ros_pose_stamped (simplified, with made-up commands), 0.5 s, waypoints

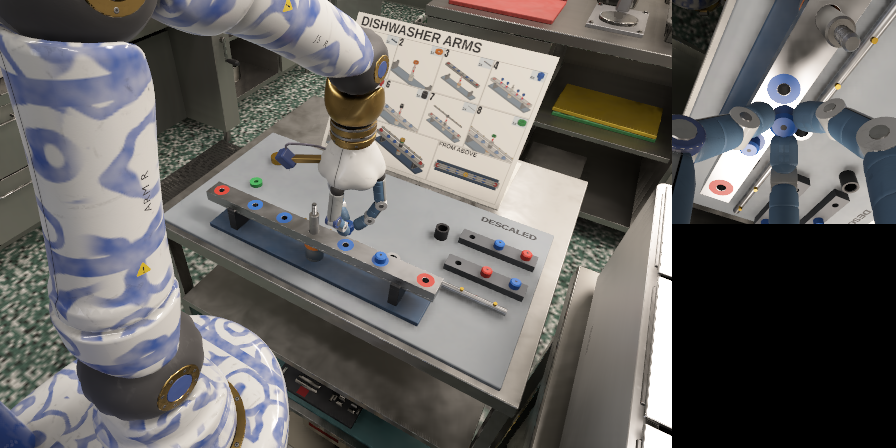R 402 -38 129, 1 -1 -100, 100 0 1, 13, tips 0 -15 146, 13 8 147, -11 7 146. Base. Camera -49 -270 598, 64 36 -68, 51 -86 3
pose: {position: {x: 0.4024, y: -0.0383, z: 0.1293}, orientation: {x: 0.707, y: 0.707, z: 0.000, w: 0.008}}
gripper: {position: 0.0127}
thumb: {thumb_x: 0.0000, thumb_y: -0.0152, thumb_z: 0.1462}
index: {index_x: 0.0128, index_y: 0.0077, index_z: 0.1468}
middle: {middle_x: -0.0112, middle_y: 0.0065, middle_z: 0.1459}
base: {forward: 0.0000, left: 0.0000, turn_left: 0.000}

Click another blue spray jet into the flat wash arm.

pose: {position: {x: 0.4013, y: -0.0366, z: 0.1213}, orientation: {x: 0.707, y: 0.708, z: -0.002, w: 0.002}}
gripper: {position: 0.0009}
thumb: {thumb_x: 0.0000, thumb_y: -0.0092, thumb_z: 0.1432}
index: {index_x: 0.0048, index_y: 0.0027, index_z: 0.1418}
middle: {middle_x: -0.0052, middle_y: 0.0035, middle_z: 0.1429}
base: {forward: 0.0002, left: -0.0003, turn_left: -0.001}
